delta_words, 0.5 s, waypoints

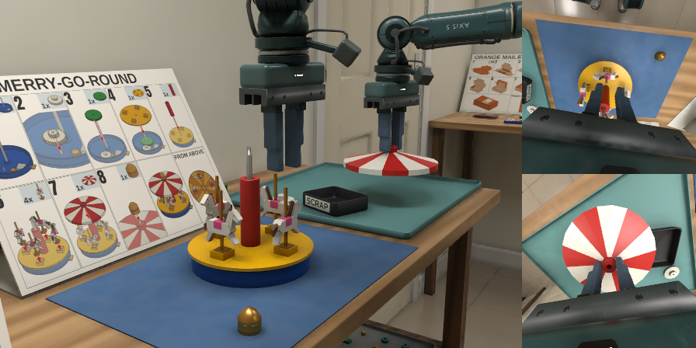R 249 180 1051, 1 100 -1, -77 0 -63, 25. L 28 136 689, 0 100 0, -69 0 -72, 24. Base. Camera 293, 0 22 98, 100 1 0

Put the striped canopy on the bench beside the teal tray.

R right 15 down 64 away 27 cw 1 close 24 L right 0 B500500500
